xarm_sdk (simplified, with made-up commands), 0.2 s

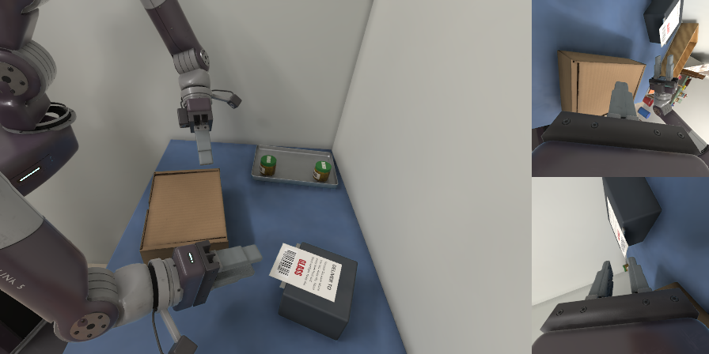R 590 68 104, 66 71 -25, -23 -13 -96, 30. L 421 252 145, 40 -56 -72, 38 -61 69, 0. Base. Camera 666 -186 497, -18 76 -62, 95 30 8
right.set_servo_cartesian([590.2, 68.2, 104.0, -104.8, 4.2, -44.3])
right.set_gripper_position(271)
left.set_servo_cartesian([420.8, 252.1, 145.1, 136.2, -1.8, 33.6])
left.set_gripper_position(0)
base.move(0.0, 0.0, 0.0)

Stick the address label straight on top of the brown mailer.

right.set_servo_cartesian([594.9, 68.5, 102.9, -104.6, 3.1, -44.8])
left.set_servo_cartesian([420.5, 252.1, 145.1, 136.2, -1.8, 33.5])
left.set_gripper_position(8)
base.move(-0.1, -0.1, 0.0)
